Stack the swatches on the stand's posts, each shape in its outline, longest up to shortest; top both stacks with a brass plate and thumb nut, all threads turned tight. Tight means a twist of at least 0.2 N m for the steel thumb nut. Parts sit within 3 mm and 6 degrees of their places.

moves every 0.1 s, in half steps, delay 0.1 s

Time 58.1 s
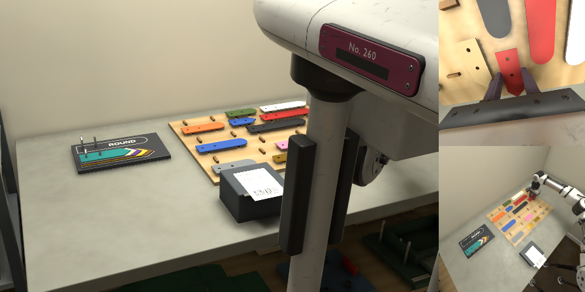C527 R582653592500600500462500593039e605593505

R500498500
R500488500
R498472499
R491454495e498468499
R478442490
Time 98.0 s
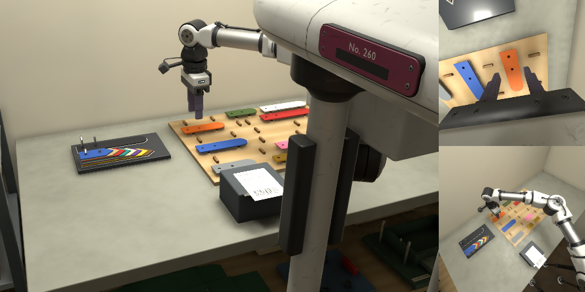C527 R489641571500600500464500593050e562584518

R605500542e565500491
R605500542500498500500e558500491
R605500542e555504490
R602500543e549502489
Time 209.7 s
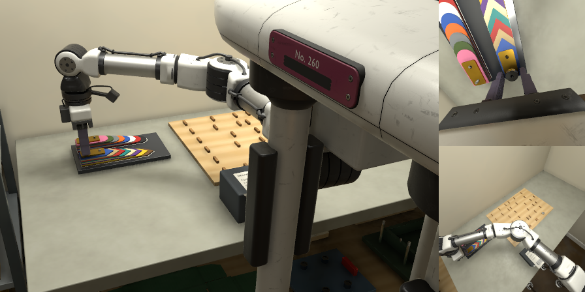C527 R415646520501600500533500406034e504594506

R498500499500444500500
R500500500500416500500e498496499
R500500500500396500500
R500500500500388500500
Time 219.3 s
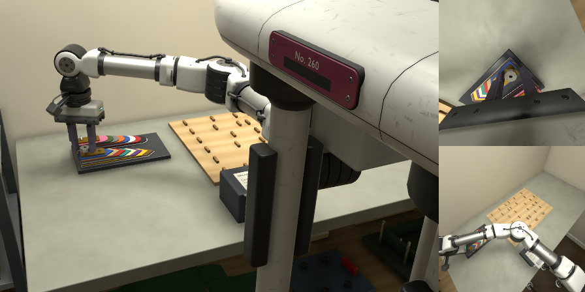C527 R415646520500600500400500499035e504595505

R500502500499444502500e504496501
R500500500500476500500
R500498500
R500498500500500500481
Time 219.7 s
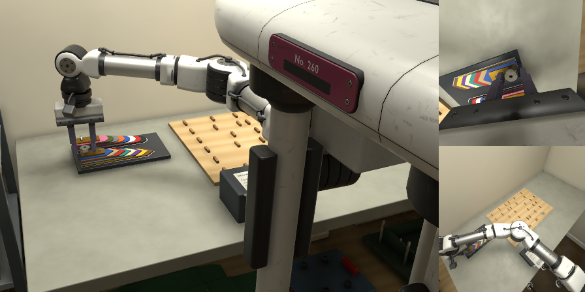C527 R415646520500600500403500474035e504594506

hold
hold
hold
hold
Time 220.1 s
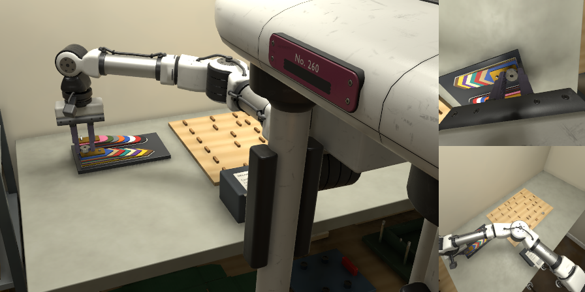C527 R415646520500600500403500474025e504594506

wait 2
R496500499500522500500
R496500499502552501500
R496500499502580501500
R496500499500600500500e502500499
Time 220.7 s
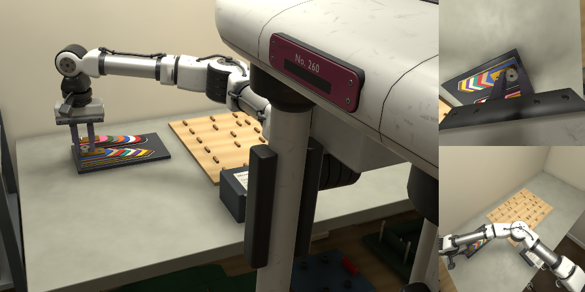C527 R416646520500600500400500497025e504595506

R496500499500612500500
R496500499502616501500
R494500498502616501500e496498499
R494500498501616502500
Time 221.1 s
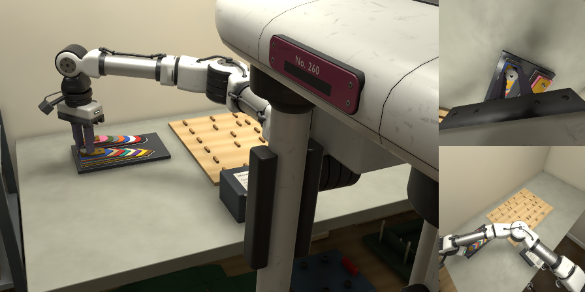C527 R416646520501600500427501569025e504595506

R494500498501618502500e502496501
R494500500501618502500
R494500500501616502500e500496500
R494500500501616502500
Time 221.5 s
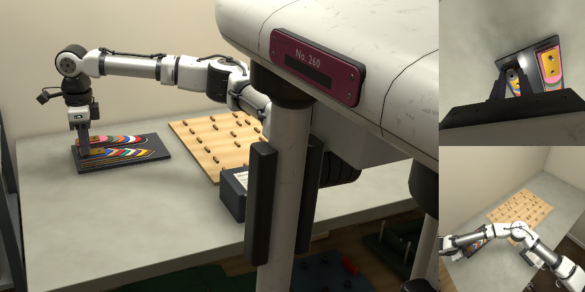C527 R416646520501600500501500600025e504595506

R494500500502616501500
R493500502502616501500e501500498
R493500502502616501500
R493500502502616501500e501494498
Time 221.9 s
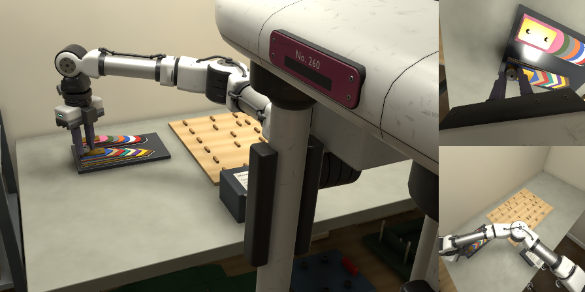C527 R416646520501600499574500568025e504595506

R495502503504616501500
R495502503504618501500
R495500503502618501500e498498499
R495500503502616501500
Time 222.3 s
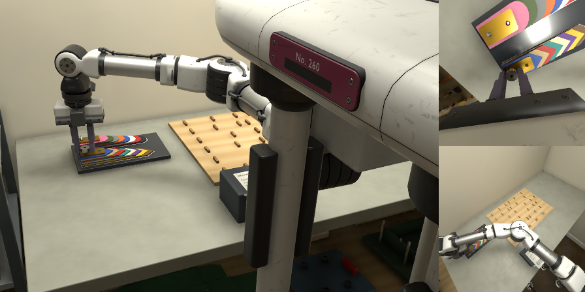C527 R416646520501600500600499492025e504595506

R495500503502616501500
R497500503502616501500e500496500
R497500503502606501500
R498500501502588501500
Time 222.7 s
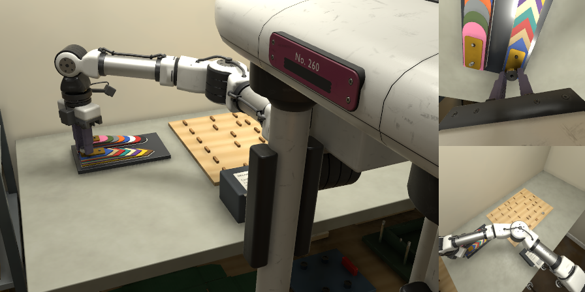C527 R415646520500600499562499422025e504594506

R498500501502558501500
R498500501502526501500
R498500501502508501500
hold
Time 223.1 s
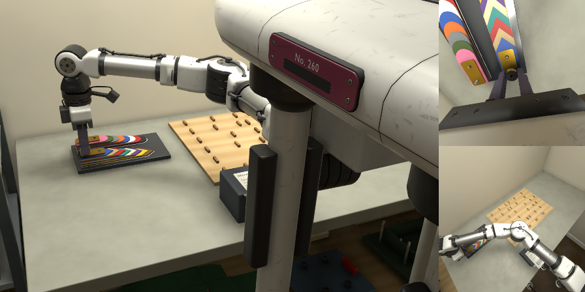C527 R415646520500600499533499406025e504595506

R498500501502500501510
hold
hold
hold
hold
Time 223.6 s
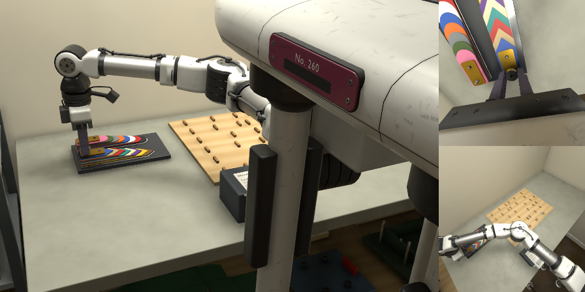C527 R415646520500600500533500405035e504595506

hold
hold
R500500500500480500500
R500500500500450500500
R500502500498420499500e504496499
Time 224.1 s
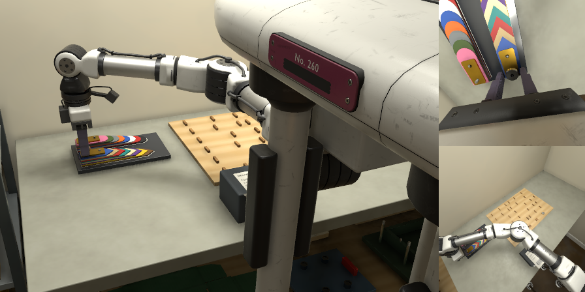C527 R415646520500600500542500409035e504595505

R500500500498400499500
R500500500499388502500
R500500500499384502500e499500502
R500500500500386500500
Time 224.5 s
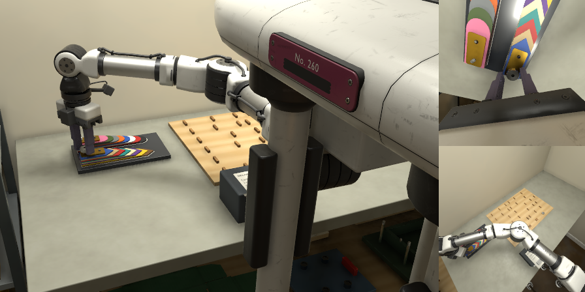C527 R415646520500600500591500459035e504595506

R500498500500386500500
R501502498498384499500e498500499
R499500502498386499500
R500500500500386500500e498494499
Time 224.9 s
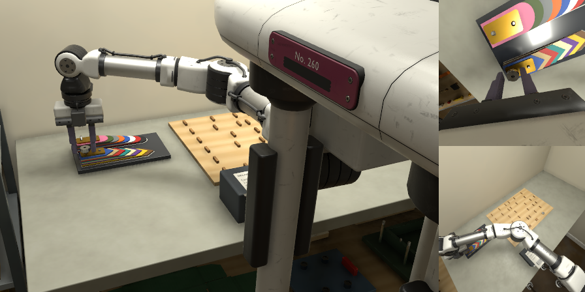C527 R415646520500600500592500539035e504595506

R500500500500386500500
R500500500500384500500
R500500500500384500500e502500501
R500500500500386500500
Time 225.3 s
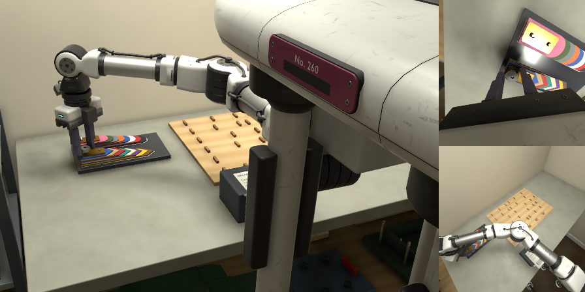C527 R415646520500600500534500594035e504595506

R500500500498386499500e502496499
R500502500498386499500
R500500500500384500500
R500498500500384500500e500498500
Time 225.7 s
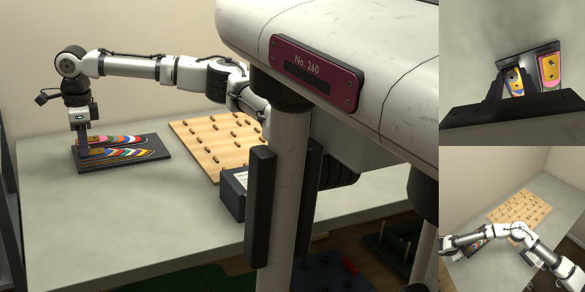C527 R415646520500600500455500589035e504595506

R500500500500386500500
R500500500500386500500e502496501
R500502500498386499500
R500498500498396499500
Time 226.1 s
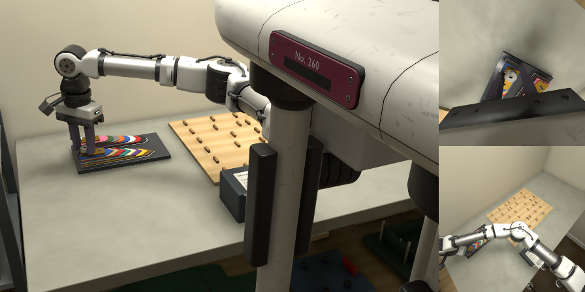C527 R415646520500600500404500527035e504595506

R500500500499412502500e499498502
R500500500499444502500
R501500502500476500500
R500500500
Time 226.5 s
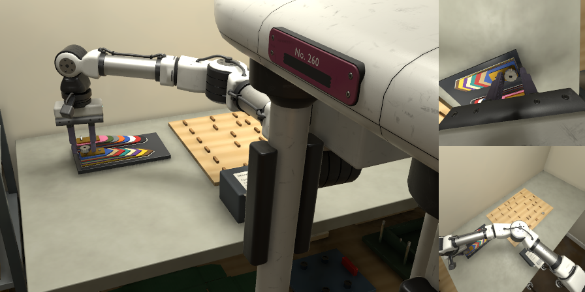C527 R415646520500600500403500475035e504595506

R500500500500500500480
hold
R500500500
hold
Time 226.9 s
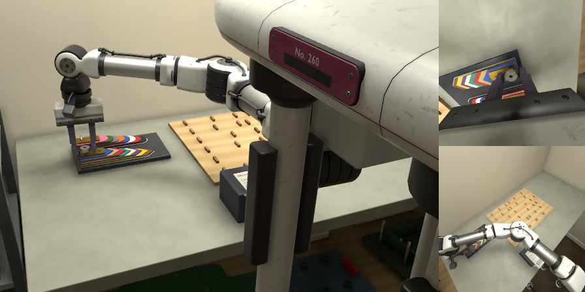C527 R415646520500600500403500474026e504595506

hold
R496500499502522501500
R496500499502552501500
R496500499500580500500e501498498
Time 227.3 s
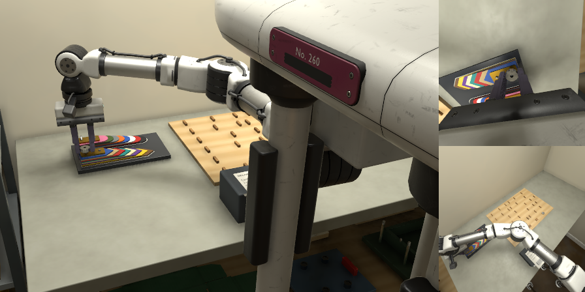C527 R416646520500600500401500484025e504595506

R496500499500600500500
R496500499500612500500
R496500499502616501500e498496499
R496500499502618501500
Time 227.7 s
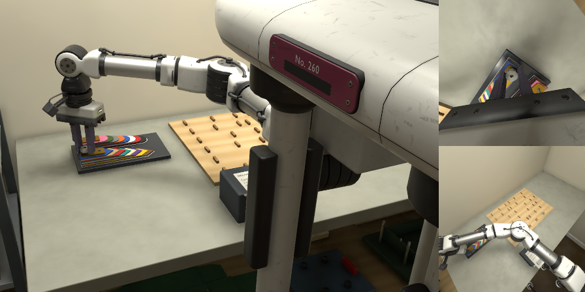C527 R416646520501600500415501552025e504595506

R494500498502616501500
R494500500501616502500e500500500
R494500500501616502500
R494500500501616502500e500498500
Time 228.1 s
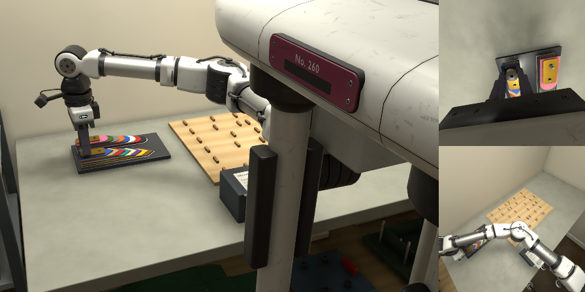C527 R416646520501600500480500598025e504595506

R494500500501616502500
R494500500502618501500e501496498
R496500501502618501500
R496500501502616501500e498498499
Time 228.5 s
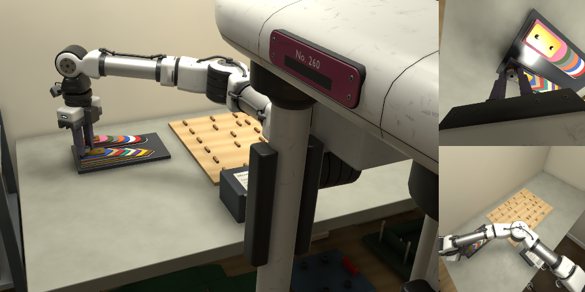C527 R416646520501600500559500581025e504595506

R496500501501616502500
R496500501502616501500e502496499
R496500501502616501500
R496500501502616501500
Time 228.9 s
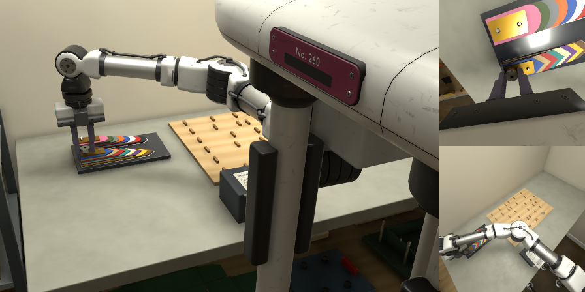C527 R416646520500600499599500512025e504595506

R496500501502616501500e500496500
R496500501502616501500
R496500501502616501500
R496500501502606501500e496496499
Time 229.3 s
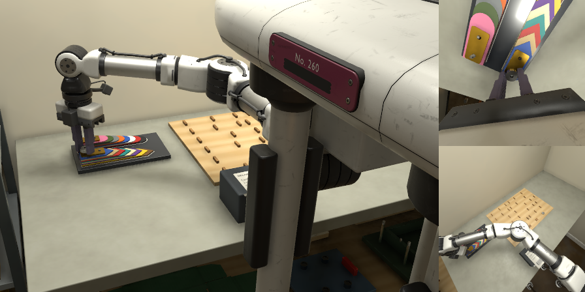C527 R415646520500600500577500436025e504595506

R498500501502590501500
R498500501502558501500
R498500501502526501500
hold
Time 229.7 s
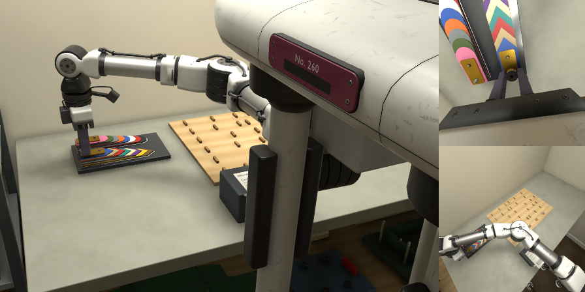C527 R415646520500600500534500406025e504595506

hold
R498500501500502500510
hold
hold
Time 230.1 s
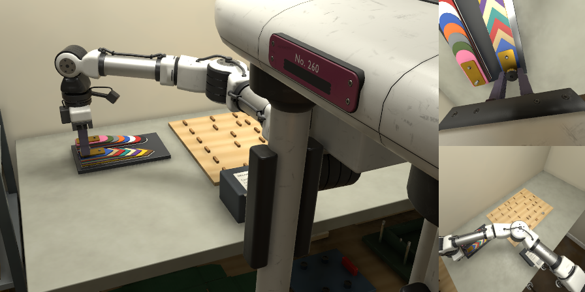C527 R415646520501600500532499405027e504595506

hold
R498500499500490500500
R500500500499464502500
R500500500499434502500
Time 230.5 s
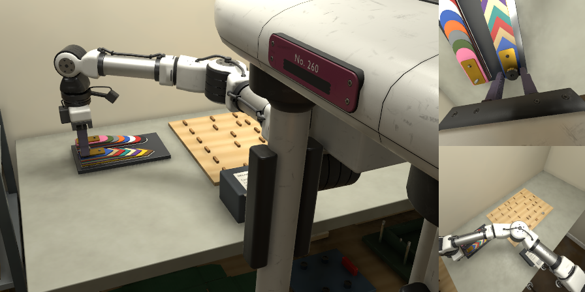C527 R415646520500600500542500409035e504595505

R502500501500408500500e502496501
R500500500500394500500
R498500499500388500500
R500502500500386500500e502500501
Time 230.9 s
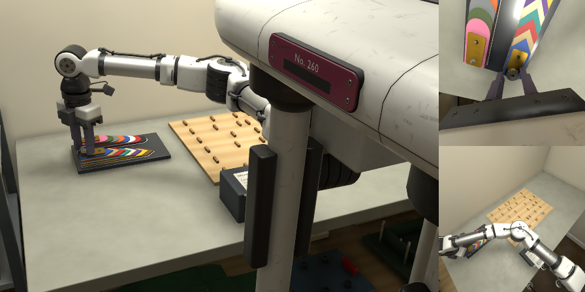C527 R415646520500600500591500459035e504595506

R500500500498384499500
R500500500498384499500e502496499
R500502500500386500500
R500500500500386500500
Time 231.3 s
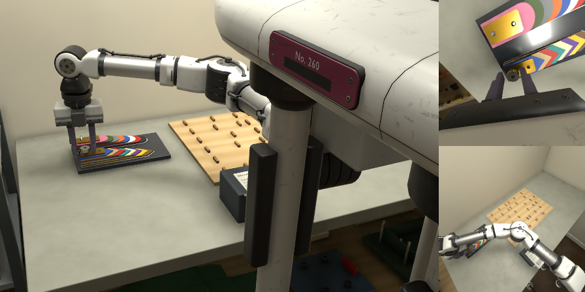C527 R415647520500600500592500539035e504595506

R500498500498386499500e502498499
R501500498498384499500
R500500500500384500500e502496501
R500500500500386500500
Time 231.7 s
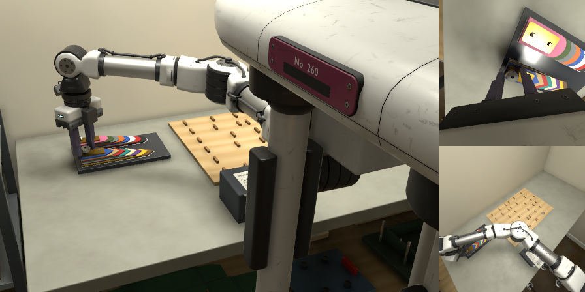C527 R415646520500600500534500594035e504595506

R500500500500386500500
R500502500498386499500e502500499
R499500502498384499500
R500498500500384500500e500496500
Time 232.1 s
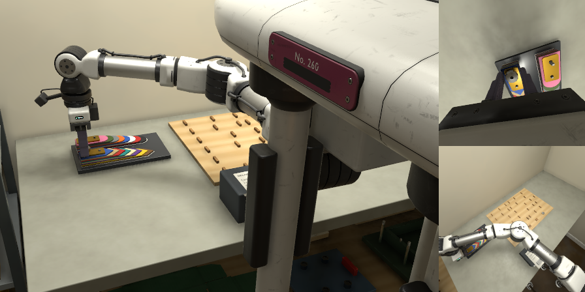C527 R415647520500600500454500589035e504595505

R500498500499386502500
R500500500499386502500
R500502500498386499500e502500499
R500500500500390500500
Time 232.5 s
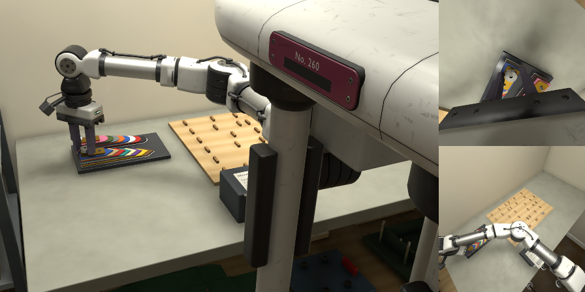C527 R415647520500600500404500527035e504595506

R500498500500404500500
R500500500500426500500e500496500
R500500500500460500500
R500500500
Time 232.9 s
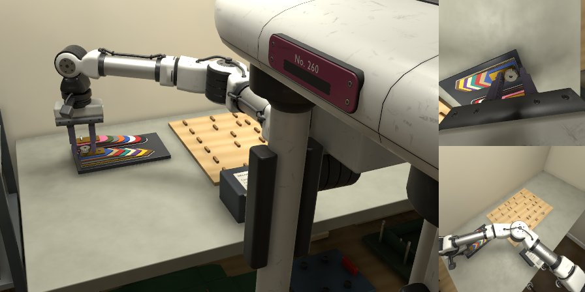C527 R415646520500600500403500475035e504594506

hold
R500500500500500500481
hold
hold
hold
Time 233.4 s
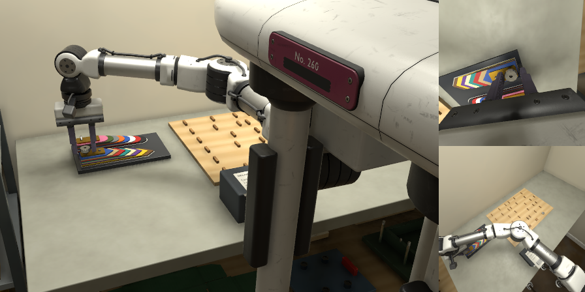C527 R415646520500600500403500474035e504594506

hold
hold
R496500499500510500500
R496500499500536500500
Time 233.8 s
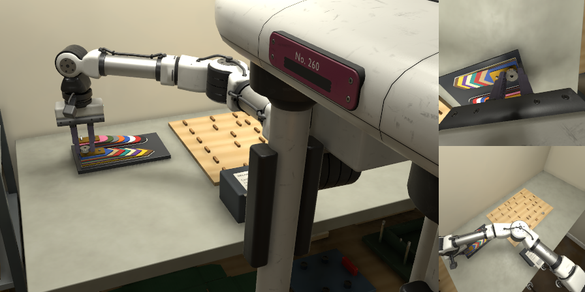C527 R416646520500600500403500475025e504594506

R496500499500564500500
R496500499500592500500e502500499
R496500499502608501500
R496500499502614501500e498496499
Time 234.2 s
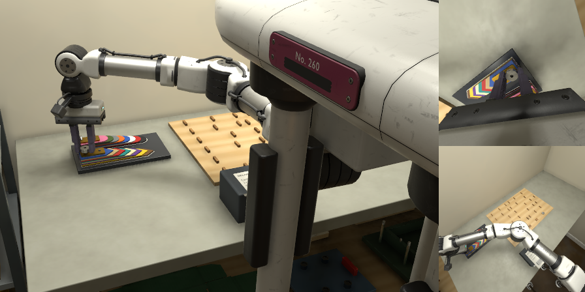C527 R416646520500600500403501525025e504595506

R496500499502616501500
R496500499501616502500
R494500500501616502500e500502500
R494500500499616502500
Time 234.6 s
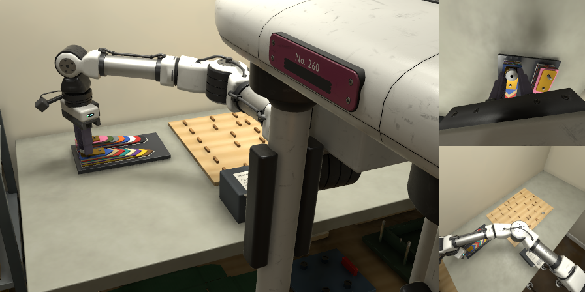C527 R416646520501600500452500587025e504595506

R496500501500616500500e501496498
R496500501502616501500
R496500501502616501500e498496499
R496500501502616501500
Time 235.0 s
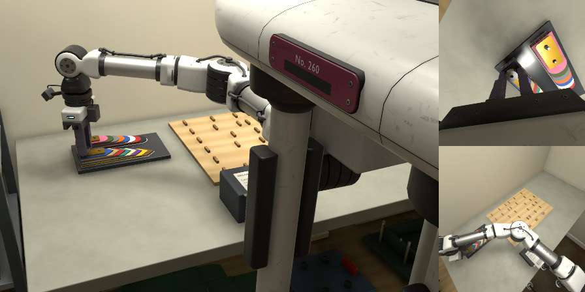C527 R416646520501600500531500595025e504595506

R496500501502618501500e498498499
R496500501502618501500
R496500501502616501500e498496499
R496500501502616501500
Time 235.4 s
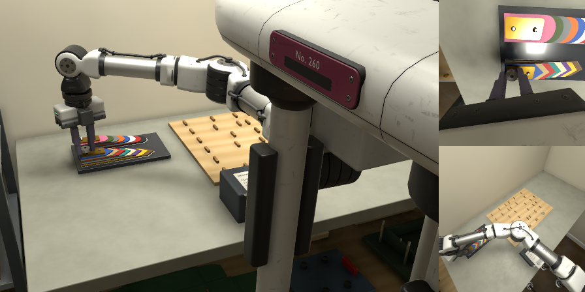C527 R416646520501600499591500542025e504595506

R496500501502616501500
R496500501502616501500e500500500
R496500501502616501500
R496500501502616501500e498494499
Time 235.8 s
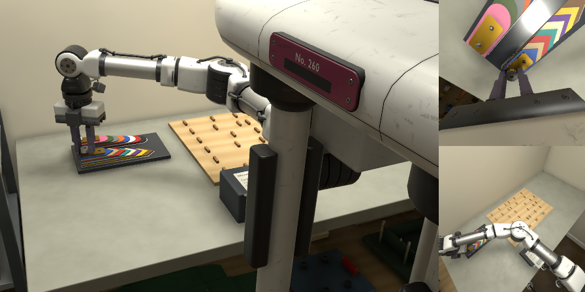C527 R416646520500600499592500462025e504595506

R496500501502612501500
R496500501502598501500
R496500501502574501500
R496500501502542501500e496496499
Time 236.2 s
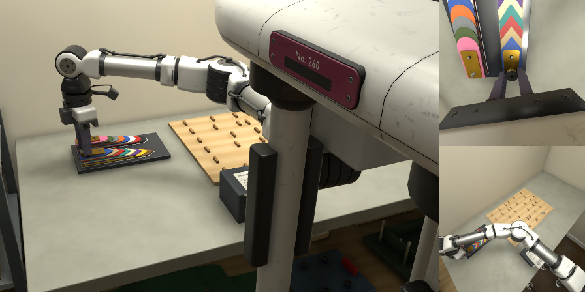C527 R416646520501600500543499410025e504595506

hold
hold
R500500500500500500500
hold
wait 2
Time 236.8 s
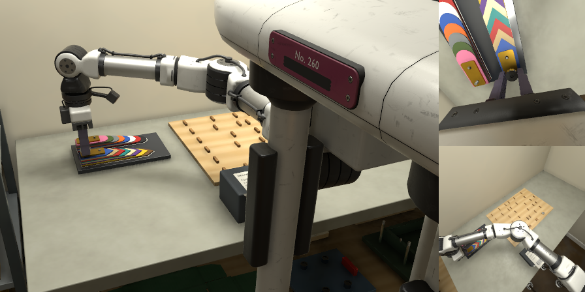C527 R416646520501600500533499405025e504595506

hold
R498500499500500500510
hold
hold
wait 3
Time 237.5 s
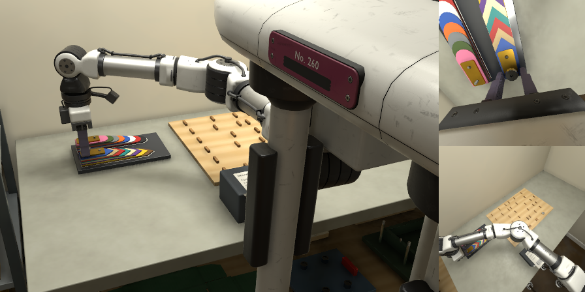C527 R415646520501600500533499405035e504595505

R499500502499484502500
R499500502499456502500
R498500499499426502500
R498500499500402500500e496496499
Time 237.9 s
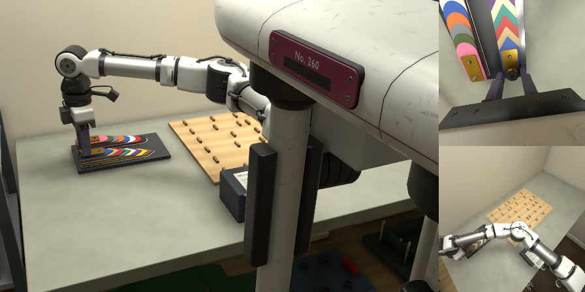C527 R415646520500600500558500419035e504595506

R500500500500390500500
R500498500500386500500
R500500500500384500500e500498500
R499500502500384500500
